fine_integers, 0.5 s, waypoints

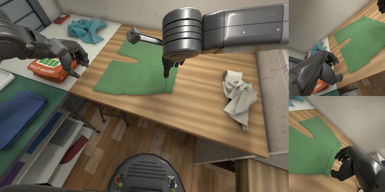R 464 -45 918, -1 0 -100, 98 -19 -1, 39, tips 15 21 124, 21 74 125, 4 75 125, -12 76 122, -28 79 109. L 430 260 932, 0 0 -100, -98 18 0, 39, tips 15 -21 124, 21 -74 125, 4 -75 125, -12 -76 122, -28 -79 109. Base. Head 5 50. Camera 144 8 1255, 51 5 -86, 8 -100 -1
46387,-4499,91844,-24204,-19988,83,3916,1526,2066,12406,2098,7415,12539,406,7549,12516,-1240,7599,12176,-2758,7861,10901,42973,26039,93153,20148,-24055,-22,3916,1536,-2063,12405,2096,-7418,12538,408,-7541,12514,-1240,-7619,12168,-2770,-7861,10889,0,0,0,855,8735

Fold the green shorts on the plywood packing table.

46604,-6136,84921,-24549,-19563,104,4214,1505,1773,12438,2095,7541,12552,407,7515,12518,-1243,7576,12173,-2756,7775,10914,44695,23451,85267,19571,-24524,-19,4214,1514,-1770,12438,2094,-7544,12551,409,-7506,12515,-1243,-7595,12165,-2751,-7757,10893,-5,-9,1,868,8734
